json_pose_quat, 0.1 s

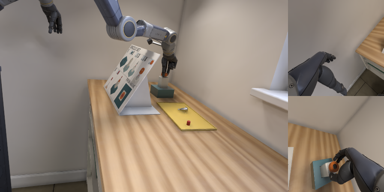R 674 -339 971, 0 0 -100, 100 8 0, 42, tips 15 18 125, 24 75 125, 7 75 125, -10 41 61, -22 40 56. L 387 199 1132, 0 0 -100, -91 -42 0, 96, tips 15 12 123, 21 -106 124, 4 -106 125, -13 -107 122, -28 -104 102. Base. Camera -421 -699 1184, 88 38 -30, 43 -90 12
{"right": {"position": [0.674, -0.339, 0.971], "rotation": [0.001, -0.679, -0.734, 0.000], "gripper": 0.042, "thumb": [0.015, 0.018, 0.125], "index": [0.024, 0.075, 0.125], "middle": [0.007, 0.075, 0.125], "ring": [-0.010, 0.041, 0.061], "little": [-0.022, 0.040, 0.056]}, "left": {"position": [0.387, 0.199, 1.132], "rotation": [0.002, 0.842, -0.539, 0.001], "gripper": 0.096, "thumb": [0.015, 0.012, 0.123], "index": [0.021, -0.106, 0.124], "middle": [0.004, -0.106, 0.125], "ring": [-0.013, -0.107, 0.122], "little": [-0.028, -0.104, 0.102]}, "base": [0.000, 0.000, 0.000]}

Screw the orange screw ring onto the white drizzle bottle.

{"right": {"position": [0.675, -0.339, 0.971], "rotation": [-0.001, -0.802, -0.598, 0.000], "thumb": [0.016, 0.018, 0.125], "middle": [0.006, 0.075, 0.125], "ring": [-0.010, 0.041, 0.064], "little": [-0.022, 0.040, 0.057]}, "left": {"position": [0.387, 0.199, 1.131], "rotation": [0.002, 0.843, -0.538, 0.001]}}
